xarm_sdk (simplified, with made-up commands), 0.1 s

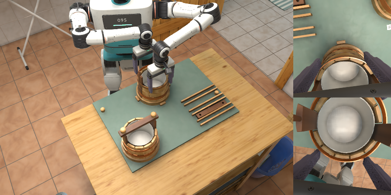R 301 115 156, -2 -2 -100, 48 -88 1, 113. L 436 189 158, 2 0 -100, 48 -88 1, 113. Base. Camera 1321 109 1282, -58 0 -81, 4 100 -2
right.set_servo_cartesian([300.6, 115.1, 156.2, 179.5, 1.4, 28.9])
right.set_gripper_position(749)
left.set_servo_cartesian([436.5, 189.2, 157.8, 179.7, -1.1, 28.9])
left.set_gripper_position(748)
base.move(0.0, 0.0, 0.0)

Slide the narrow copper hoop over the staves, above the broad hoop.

right.set_servo_cartesian([311.8, 120.7, 152.2, 179.5, -1.6, 28.9])
right.set_gripper_position(743)
left.set_servo_cartesian([425.6, 182.6, 150.8, 179.8, 2.0, 28.9])
left.set_gripper_position(742)
